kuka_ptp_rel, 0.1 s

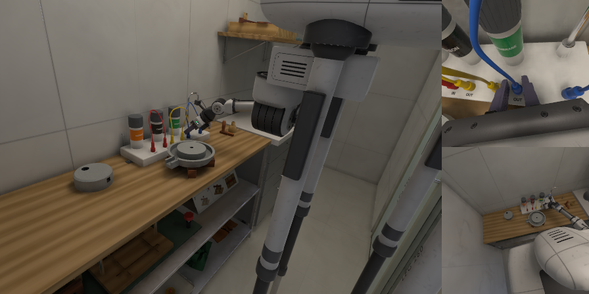R joints 93 84 -102 110 75 -36 8, 757 -241 878, 68 17 -71, 24 -97 -1, 25. Torso joints 667. Base. Camera 29 607 1325, 47 -77 -43, -82 -56 10

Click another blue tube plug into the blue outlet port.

GRIP(28.3)
